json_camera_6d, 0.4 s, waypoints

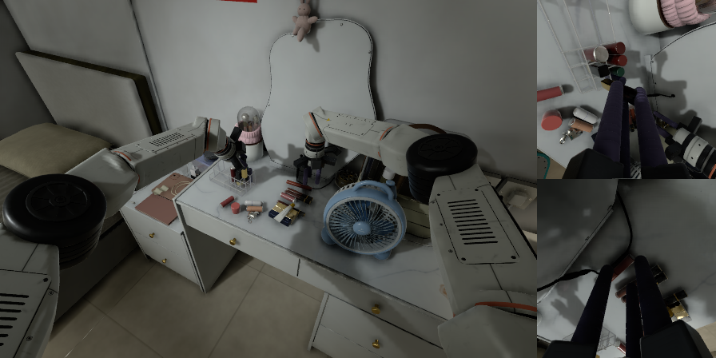R 158 3 956, 2 72 70, 89 30 -34, 36. L -92 -63 903, 30 23 93, 41 -91 9, 19. Camera 680, 0 -76 -65
{"right": {"position": [0.158, 0.003, 0.956], "rotation": [0.450, -0.632, 0.631, 0.893, 0.299, -0.338], "gripper": 0.036}, "left": {"position": [-0.092, -0.063, 0.903], "rotation": [-0.864, -0.350, 0.362, 0.408, -0.908, 0.094], "gripper": 0.019}}

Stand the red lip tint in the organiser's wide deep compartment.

{"right": {"position": [0.158, 0.015, 0.966], "rotation": [0.450, -0.632, 0.631, 0.893, 0.299, -0.337], "gripper": 0.036}, "left": {"position": [-0.094, -0.049, 0.914], "rotation": [-0.861, -0.348, 0.371, 0.408, -0.908, 0.092], "gripper": 0.000}}
